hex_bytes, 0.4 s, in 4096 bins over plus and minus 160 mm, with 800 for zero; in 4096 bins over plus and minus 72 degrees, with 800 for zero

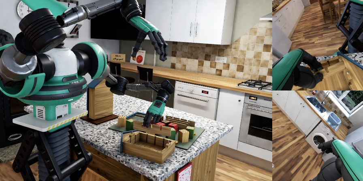R 48 81 899, 0 100 0, 89 0 -46, 96, tips 15 -12 123, 21 106 124, 4 106 125, -13 107 122, -28 104 102. L 76 460 1217, -27 96 11, 35 -1 94, 1, tips 15 -38 124, 24 -54 125, 7 -55 125, -10 -43 56, -22 -42 51. Base. Camera 608, 1 23 97, 100 -5 0

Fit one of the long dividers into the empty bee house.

8008008008008008000008008008008008008008008008008008008008008008007F27268E37C180B8CBFFF800800800800800800800800800800800800800800800800800800
